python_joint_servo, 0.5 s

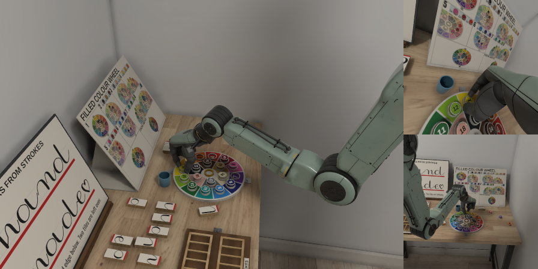R joints -10 8 93 -8 -65 13, 636 95 33, 0 0 -100, 100 -3 0, 8, tips 20 38 148, 21 75 149, 9 54 76, -13 52 67. Torso joints 712. Base. Camera -24 707 815, 56 -59 -59, -72 -70 2
arm.servo_j([-0.181, 0.145, 1.632, -0.140, -1.142, 0.234])
arm.gripper.move(0.008)
arm.move_thumb(0.020, 0.038, 0.148)
arm.move_index(0.021, 0.075, 0.149)
arm.move_middle(0.009, 0.054, 0.076)
arm.move_ring(-0.013, 0.052, 0.067)
torso.move(0.712)
base.move(0.000, 0.000, 0.000)

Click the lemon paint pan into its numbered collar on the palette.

arm.servo_j([-0.179, 0.149, 1.629, -0.139, -1.144, 0.231])
arm.gripper.move(0.010)
arm.move_thumb(0.020, 0.036, 0.147)
arm.move_index(0.021, 0.077, 0.149)
arm.move_middle(0.008, 0.054, 0.076)
arm.move_ring(-0.013, 0.052, 0.068)
